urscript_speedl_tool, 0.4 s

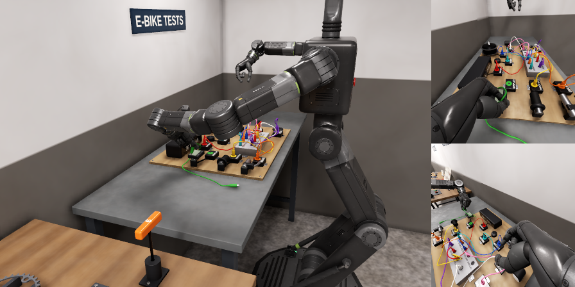R 148 307 1768, 8 82 -57, -99 0 -15, 12, tips 15 28 124, 15 66 125, 6 43 74, -10 40 66, -21 39 59. L -94 494 1264, 56 83 1, 2 0 -100, 0, tips 22 -52 121, 16 -56 125, 7 -45 63, -10 -43 56, -22 -41 51. Base. Camera 1421, -1 35 94, 100 2 0

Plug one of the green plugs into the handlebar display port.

speedl(in_tool([0.000, 0.000, 0.000, 0.00, 0.00, 0.00]), a=5) # right
rq_move(222) # right
set_thumb([0.000, 0.000, 0.000]) # right
set_index([0.000, 0.000, 0.000]) # right
set_middle([0.000, 0.000, 0.000]) # right
set_ring([0.000, 0.000, 0.000]) # right
set_little([0.000, 0.000, 0.000]) # right
speedl(in_tool([-0.031, 0.098, -0.107, -0.05, -0.21, 0.09]), a=5) # left
rq_move(255) # left
set_thumb([0.000, 0.000, 0.000]) # left
set_index([0.000, 0.000, 0.000]) # left
set_middle([0.000, 0.000, 0.000]) # left
set_ring([0.000, 0.000, 0.000]) # left
set_little([0.000, 0.000, 0.000]) # left
set_base([0.000, 0.000, 0.000])
